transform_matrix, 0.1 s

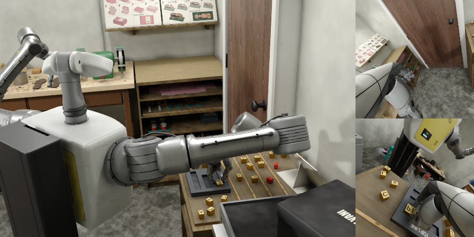R 487 -185 49, 0 0 -100, -73 68 0, 7, tips 16 35 133, 17 67 135, 7 48 68, -11 46 60. L 381 558 338, 0 0 -100, -100 0 0, 104, tips 9 10 133, 25 -112 135, 6 -113 135, -11 -113 131. Camera -527 -881 823, 70 60 -39, 64 -77 -5
right matrix: -0.683 -0.731 -0.002 0.487 -0.731 0.683 0.003 -0.185 -0.001 0.003 -1.000 0.049; gripper: 0.007; thumb: 0.016 0.035 0.133; index: 0.017 0.067 0.135; middle: 0.007 0.048 0.068; ring: -0.011 0.046 0.060
left matrix: 0.000 -1.000 -0.002 0.381 -1.000 0.000 -0.002 0.558 0.002 0.002 -1.000 0.338; gripper: 0.104; thumb: 0.009 0.010 0.133; index: 0.025 -0.112 0.135; middle: 0.006 -0.113 0.135; ring: -0.011 -0.113 0.131

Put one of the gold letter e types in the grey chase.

right matrix: -0.683 -0.730 -0.001 0.487 -0.730 0.683 0.002 -0.185 -0.001 0.002 -1.000 0.050; gripper: 0.000; thumb: 0.016 0.040 0.132; index: 0.018 0.062 0.134; middle: 0.007 0.048 0.067; ring: -0.011 0.045 0.061
